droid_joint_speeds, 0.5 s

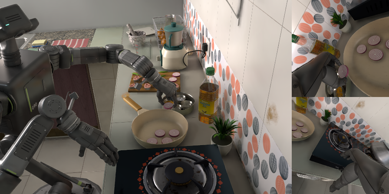R joints 70 59 -40 131 -117 101 -124, 434 -245 985, 0 0 -100, 100 0 0, 96, tips 15 -12 123, 21 106 124, 4 106 125, -13 107 122, -28 104 102. L joints 79 42 -70 97 48 -76 34, 598 210 887, 5 21 -98, -97 24 0, 26, tips 15 -17 124, 16 -73 125, 7 -44 69, -10 -41 62, -21 -40 56. Torso joints 225. Base. Camera 763 -859 1631, -21 81 -54, 98 20 -7

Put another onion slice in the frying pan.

[0.00, 0.00, 0.00, 0.00, 0.00, 0.00, 0.00, 0.00, 0.000, 0.000, 0.000, 0.000, 0.000, 0.000, 0.000, 0.000, 0.000, 0.000, 0.000, 0.000, 0.000, 0.000, 0.000, -0.13, -0.24, -0.16, -0.11, -0.23, 0.13, 0.19, 0.88, 0.000, 0.000, 0.000, 0.000, 0.000, 0.000, 0.000, 0.000, 0.000, 0.000, 0.000, 0.000, 0.000, 0.000, 0.000, 0.000, 0.000, 0.000, 0.000]
